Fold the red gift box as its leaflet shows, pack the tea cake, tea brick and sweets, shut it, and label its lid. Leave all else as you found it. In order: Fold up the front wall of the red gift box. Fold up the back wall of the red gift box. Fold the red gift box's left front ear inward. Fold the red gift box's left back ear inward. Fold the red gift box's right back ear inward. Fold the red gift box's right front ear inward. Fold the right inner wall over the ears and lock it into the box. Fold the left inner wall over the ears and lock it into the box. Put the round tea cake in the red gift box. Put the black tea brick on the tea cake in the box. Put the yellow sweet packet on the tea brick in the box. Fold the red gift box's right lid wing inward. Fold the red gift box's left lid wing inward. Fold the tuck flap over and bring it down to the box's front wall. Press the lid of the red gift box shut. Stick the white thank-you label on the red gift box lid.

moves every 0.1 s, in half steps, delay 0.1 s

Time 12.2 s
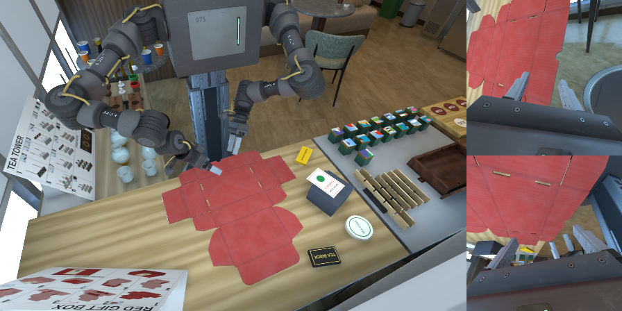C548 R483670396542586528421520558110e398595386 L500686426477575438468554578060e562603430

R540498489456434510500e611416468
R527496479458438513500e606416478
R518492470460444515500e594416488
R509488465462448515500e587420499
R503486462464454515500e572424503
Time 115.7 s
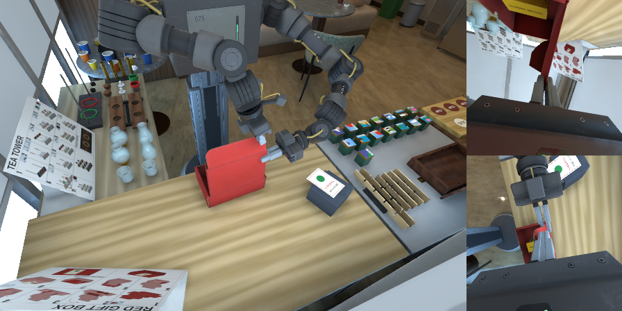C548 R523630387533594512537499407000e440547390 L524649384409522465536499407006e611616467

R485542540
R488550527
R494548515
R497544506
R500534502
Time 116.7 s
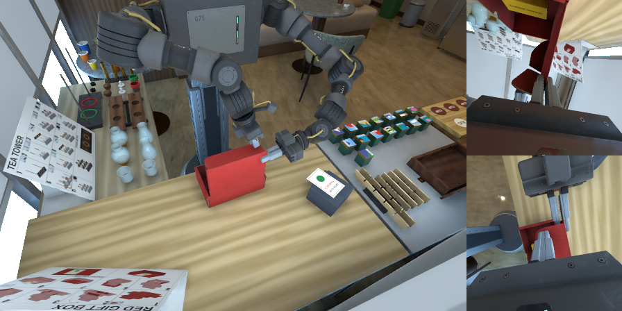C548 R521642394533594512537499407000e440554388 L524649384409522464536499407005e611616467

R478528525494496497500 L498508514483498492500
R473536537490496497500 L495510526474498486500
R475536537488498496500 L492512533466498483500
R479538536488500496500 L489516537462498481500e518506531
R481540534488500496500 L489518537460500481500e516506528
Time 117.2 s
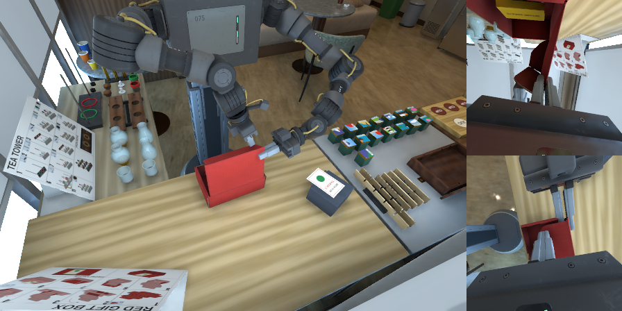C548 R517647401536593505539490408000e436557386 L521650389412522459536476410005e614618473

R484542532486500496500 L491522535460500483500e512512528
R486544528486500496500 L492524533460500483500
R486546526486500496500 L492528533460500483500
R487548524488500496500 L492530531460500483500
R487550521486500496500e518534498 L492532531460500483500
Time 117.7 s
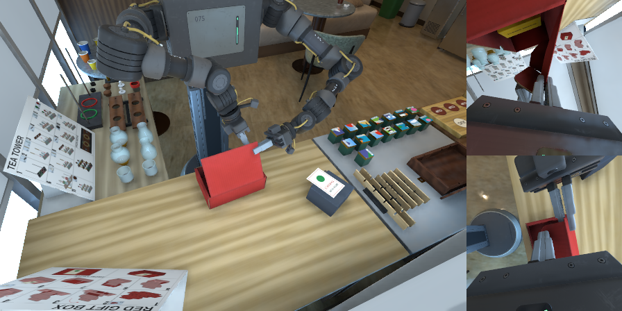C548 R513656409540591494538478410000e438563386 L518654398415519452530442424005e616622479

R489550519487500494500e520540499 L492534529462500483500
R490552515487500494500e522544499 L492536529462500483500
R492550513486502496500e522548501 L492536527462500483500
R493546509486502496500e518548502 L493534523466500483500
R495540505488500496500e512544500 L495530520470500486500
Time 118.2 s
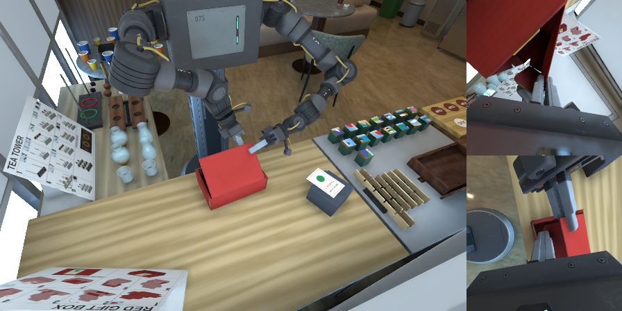C548 R511667414544588484537466413000e443573386 L515662404417514445520416449005e614629485

R496532501492500497500e506530501 L496524516477502491500
R498524498494500499500e504526501 L496518512485502494500
R499512496e504510501 L499510508492502497500
L499506506496502497500
hold
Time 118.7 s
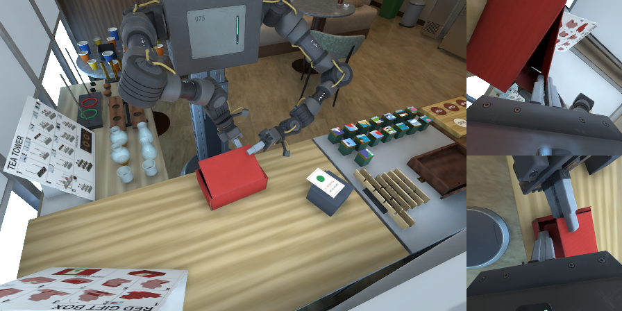C548 R511673415546587480536462415000e445578386 L515666406419511443514408463005e613632486

hold
R481480508500500500500
R464456513502500500500
R456432494506498503500
R462428471509496505500
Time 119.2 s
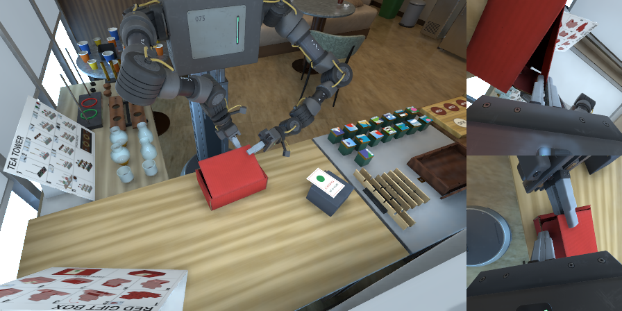C548 R507667416546587482537463415000e440571385 L515666406418510443514408463005e613632486

R466442449509496505500
R470468440508496503500 L500502502500500500511
R472504436 L500500502
R478530441 L502498502500500500518
R485532464502500500500 L505500505
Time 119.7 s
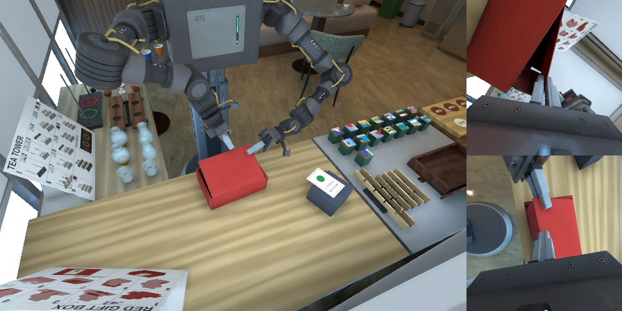C548 R499659403544589488540469414000e421567383 L515666406418510443514408463012e613632487

L511502506500502500507
L517504510
R500504500 L523502511
L530502516
R500506500 L540498517500496500506
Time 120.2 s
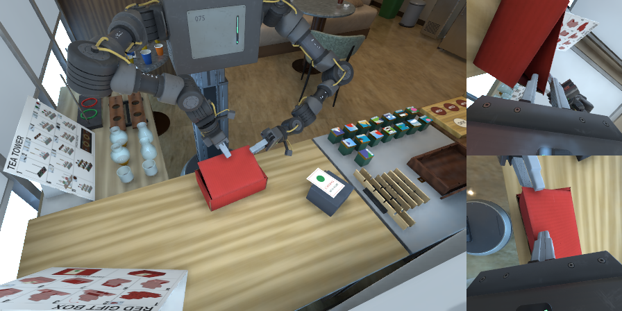C548 R497662400544589489540469414000e418569383 L519667409418511444513408463026e615630490

R499516504 L553482523499480496500
R497528510e508514499 L568464523497462490500
R494540513e510528497 L585466515496456487500
R496540512 L597482501495456489500
R497538510 L607502484495458489500
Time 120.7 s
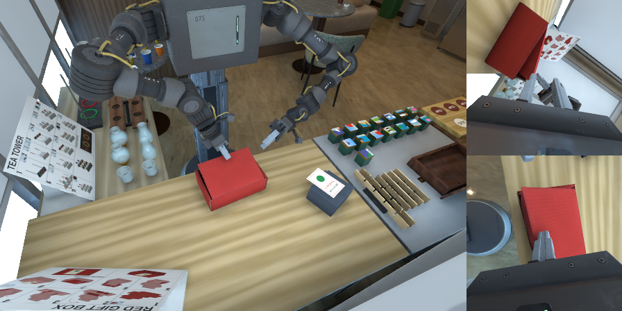C548 R497668402544589488540469414000e419574383 L535661413434514426515406468032e623626505

R497536506 L612514474497460492500e511492538
R497530504 L619520471497462492500e508492527
R498522502 L619520473495462491500e505496523
R500516502 L619522473495462489500
R500512502 L613524471495462489500
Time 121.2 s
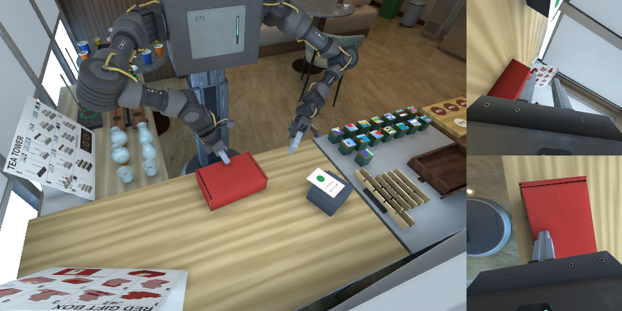C548 R496675403544589488540469414000e419580383 L563665407464516408517404477032e625625513

R500510500 L588538463497464490500
R500508500 L558552457497466492500
L526540469499476494500
L508518485
hold
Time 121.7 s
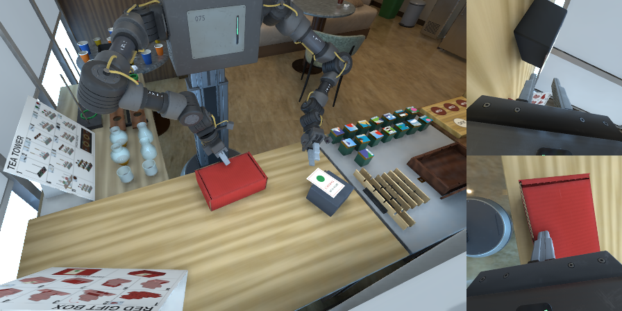C548 R496676403544589488540469414000e419581383 L580674399489515402515403483032e620632511

hold
hold
hold
L498502498
hold
hold
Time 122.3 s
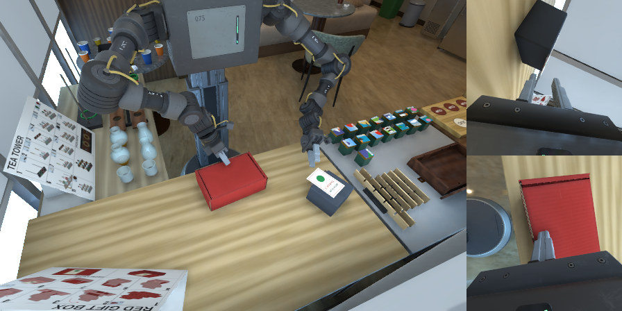C548 R496676403544589488540469414000e419581383 L580674399490515402515403483032e620632510

hold
R492474487504500503500 L497506475
R482448471508500503500 L496510453498500502500
R467444445516500504500 L495510445
R449462427521500507500 L496508453500500500468
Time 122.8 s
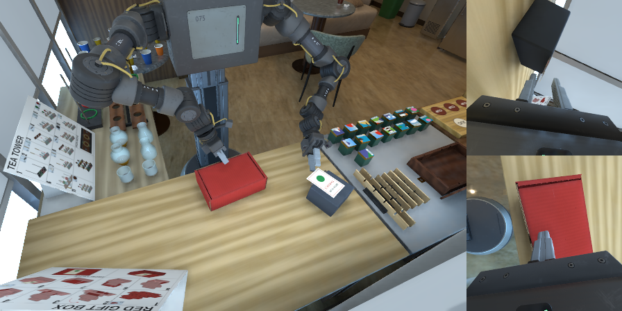C548 R493669398542590493541474412000e413573383 L579676392490514402516403484032e617635505

R443474414525500509500 L498502471
R441478412525498509500e459470509
R443480412527498508500e475474507
R448478419525500507500e487480504
R465486447
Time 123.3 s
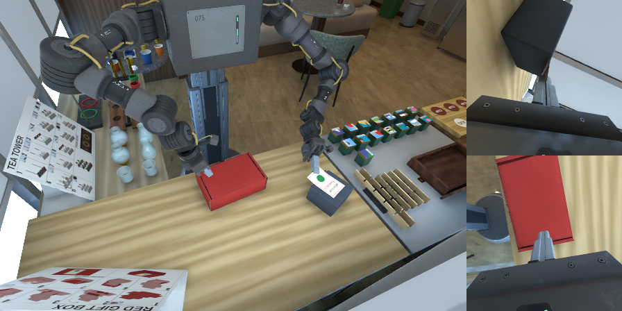C548 R479663376536592513542497409000e403567385 L579675388490514402515402485000e616635502

R487494478506500503500
hold
hold
hold
hold
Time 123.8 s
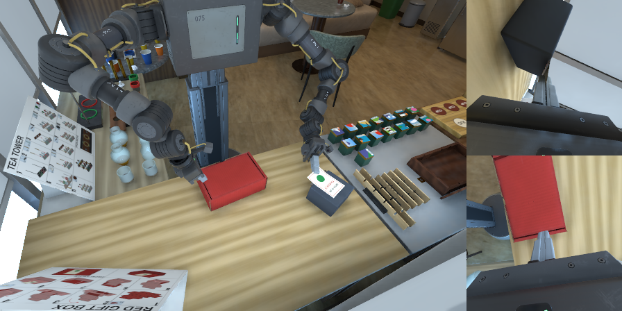C548 R477663373535593516542500409000e403566385 L579675388490514401515402485000e616635502

hold
R498502500
hold
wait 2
L490490515
L476468529
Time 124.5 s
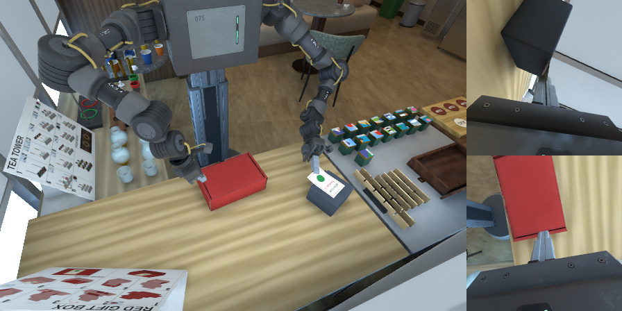C548 R477663373534593516542500409000e403566385 L579675388490514402515402485000e616635503

L457442549e523478525
L451426554
L437430548500504500500
L422444538500508500500
L404462522500510500500
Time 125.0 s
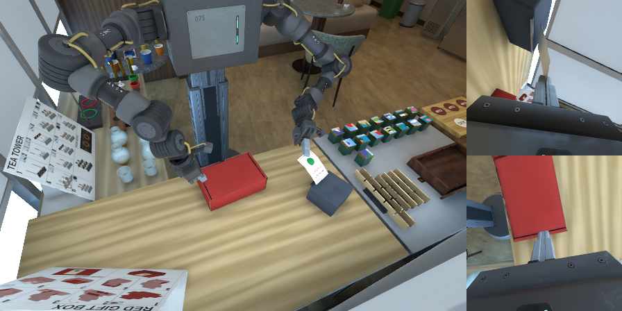C548 R477663373534593516542500409000e403566385 L565660400488515402515403483000e619632508

L388480511500514502500
L378490504498516502500e455544460
L375494502498516500500
L375494500500516500500
L373496499500518500500
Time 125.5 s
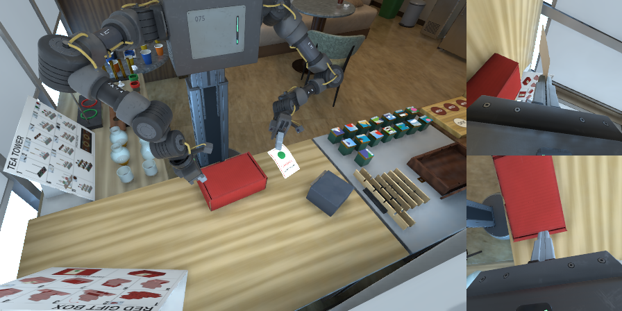C548 R477663373534593516542500409000e403566385 L536656401476515404513403482000e608643499

L375496500500518500500e438538451
L375498502500518500500e434536451
R500500500 L375496500500516500500e430534450
L377502496500516500500
L387514483500512500500
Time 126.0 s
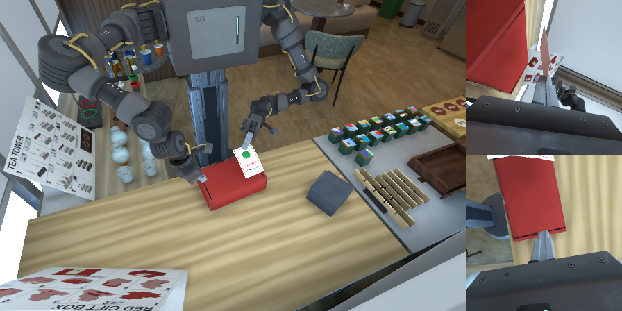C548 R477663373534593516542500409000e403566385 L505656401462515409510402480000e590652487

L403526473500508500500
L438522478
hold
hold
L504498501
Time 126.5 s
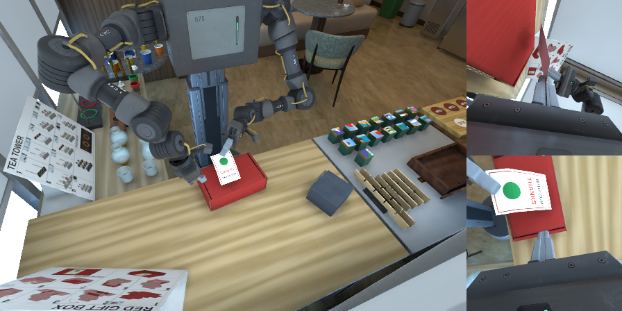C548 R477663373534593516542500409000e403566385 L491659397459515410509402480000e579656482

hold
hold
R530508504 L500520500
R561516508500498502500 L500538502
R583524511 L499550504502498500500e493508509
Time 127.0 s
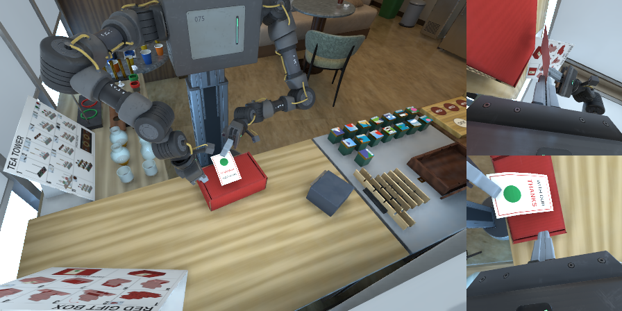C548 R482664374534593516543500410000e408568384 L491663397459515410509402480000e579657483

R581526513 L501546504
R571536515 L499544504
R558542518500498500500 L496540503
R535540513 L496524503
R515530506500500500500
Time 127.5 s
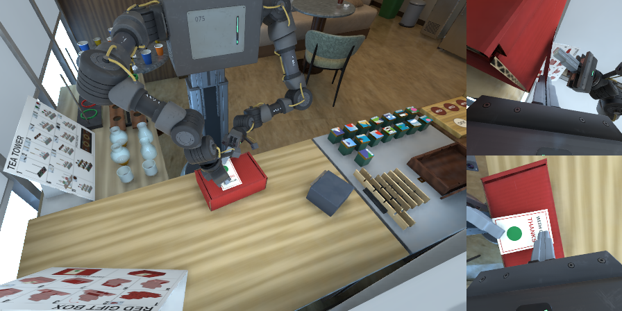C548 R498673378533593517544501410000e424575383 L491673398460515410510403479000e577659485

R502520500
R498514502 L500500500
R498506500
hold
hold
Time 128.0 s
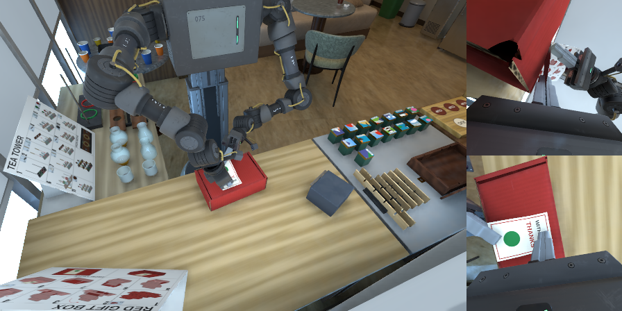C548 R498676378533593516543500410000e424577383 L491673398460515410510403479000e577659485

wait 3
L502498502
hold
hold
L500500502
hold
L500498502500500500513
R498506500 L500492502
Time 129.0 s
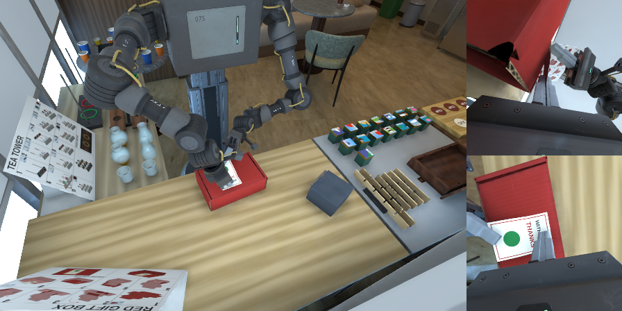C548 R498676378533593516544500410000e424577383 L491673398460515410510403479000e577659485

L499490506
L497490510
L491496525
L478498545
L470510557
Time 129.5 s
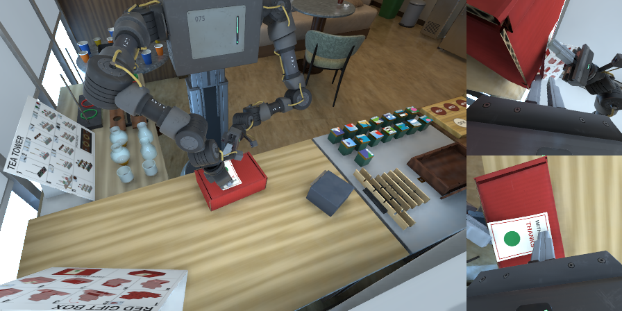C548 R498676378533593516544500410000e424577383 L489671403460515410509403479014e576660488

L475524551
L486542526
L500558500e493504505
R495506507 L506552487
R487508522 L506530489
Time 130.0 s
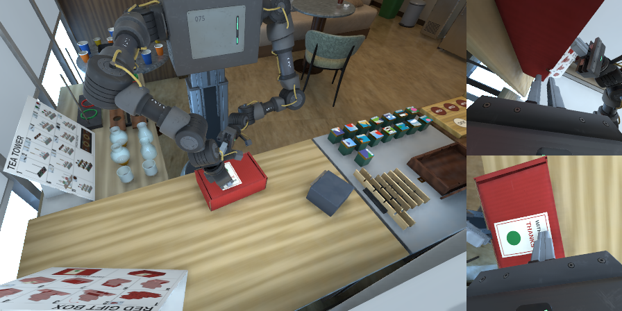C548 R498676378534593516543500410000e424577383 L486681408460515410510403479014e572663493

R481508538
R478508545
R478508547
R478508545
R478510547 L503500496
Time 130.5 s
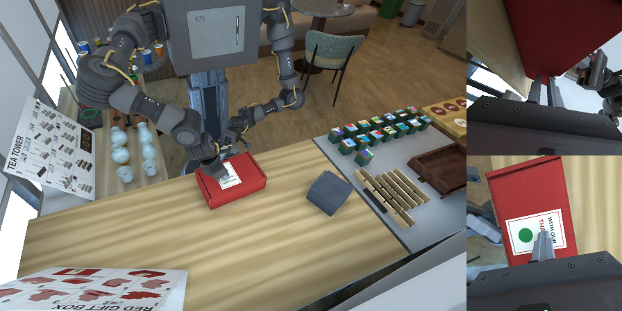C548 R494676386534593515543499410000e418577383 L486682408459515410510403479014e572663493

R478510547e484500498
R478510547
R477510549
R477490535 L511492511
R476454511 L523480539
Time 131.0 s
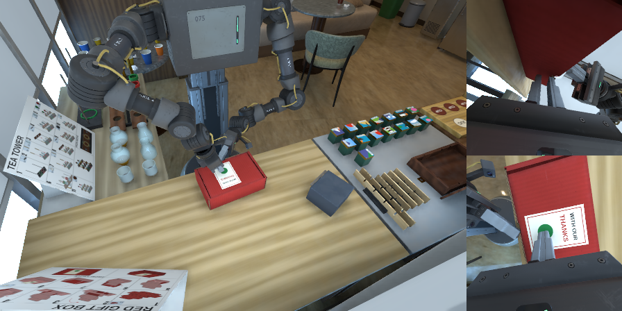C548 R489676396533593516543500410000e414577383 L487681409460515410510403479014e573663494

R471426476 L541468560
R453424457 L557458560
R436434447502500500540 L570454550500500500540
R427442438502500500540 L573452540500500500540e578468533
R426446436500500500540 L576454536500500500540e579462531
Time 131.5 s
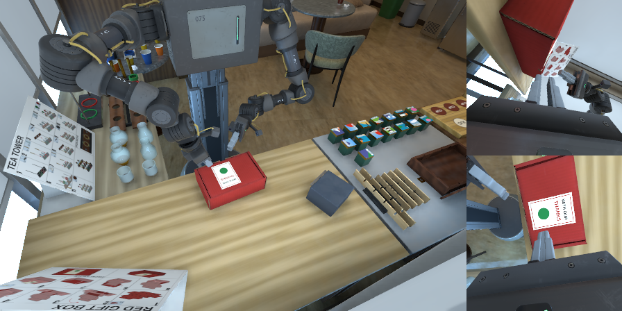C548 R477659386533593517543500410007e400564386 L501672422460516410509403479020e588659504

R426446436500500500540 L578452535498500500540
R442456450500500500538 L565462531
R471476476 L534478517
hold
hold
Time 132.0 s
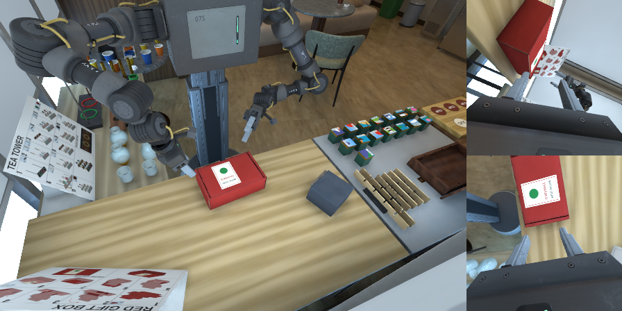C548 R466651377534593516543500410060e391559390 L513664428460515410509403479060e600652510

R500502498
hold
hold
hold
hold
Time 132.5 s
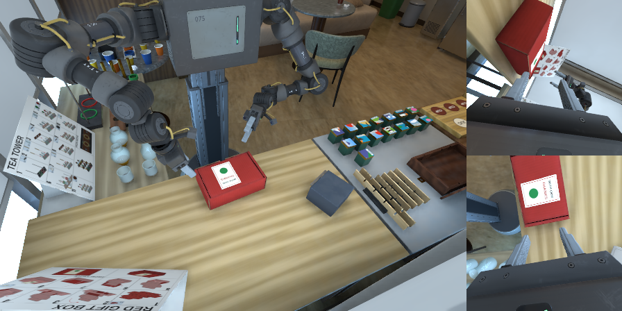C548 R466651376533593516543500410060e391559390 L513664427460515410509403479060e600653510

hold
hold
hold
hold
hold
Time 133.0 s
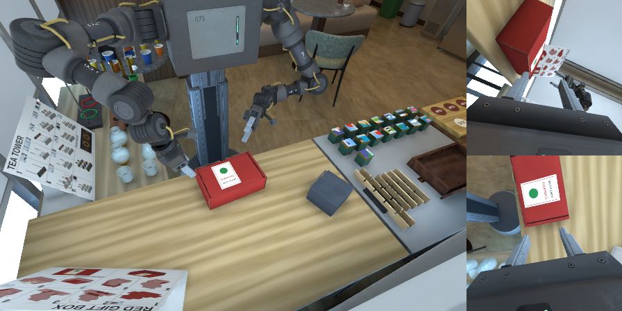C548 R466651376533593516543500410060e391559390 L513664427460515410509403479060e600653510

hold
hold
hold
hold
hold
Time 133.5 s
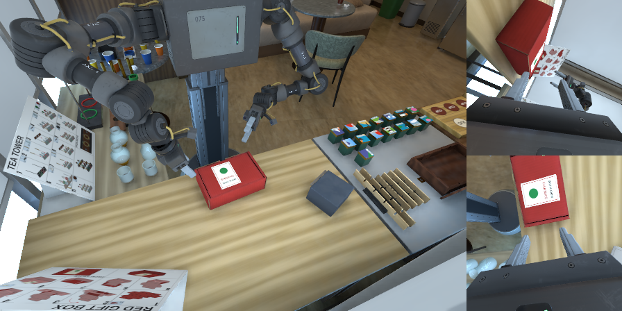C548 R466651376533593517543500410060e391559390 L513664427460515410509403479060e600653510

done
